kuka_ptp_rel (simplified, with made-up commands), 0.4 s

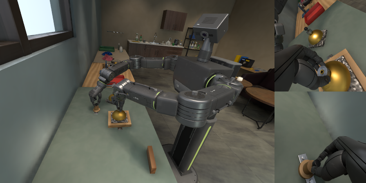R joints 82 35 -90 77 74 -47 17, 649 -131 49, 0 1 -100, 87 50 1, 4, tips 14 27 104, 13 50 105, 5 38 53, -8 35 47, -18 35 43. L joints 92 25 -100 87 111 -50 -34, 520 -14 84, 0 3 -100, -6 100 3, 19, tips 15 -25 104, 20 -56 105, 4 -56 104, -8 -33 49, -18 -34 43. Torso joints 722. Base. Camera 645 559 512, -32 -83 -46, -95 30 11

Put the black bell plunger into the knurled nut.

R: PTP_REL {A1 -0.07, A2 0.10, A3 -0.09, A4 0.32, A5 -0.33, A6 0.10, A7 0.35}
R: GRIP(0.0)
R: SET_thumb({thumb_x -1.4, thumb_y 0.3, thumb_z 0.8})
R: SET_ring({ring_x -0.9, ring_y 0.9, ring_z 0.2})
L: PTP_REL {A1 -0.88, A2 -3.31, A3 1.24, A4 -6.48, A5 4.61, A6 -8.09, A7 -14.40}
L: GRIP(20.1)
L: SET_thumb({thumb_x 1.3, thumb_y 14.4, thumb_z 3.9})
L: SET_index({index_x 1.1, index_y -8.0, index_z 1.8})
L: SET_middle({middle_x 0.4, middle_y -5.9, middle_z 1.7})
L: SET_ring({ring_x 1.4, ring_y 1.3, ring_z 1.1})
SET_torso({t1 1.6})
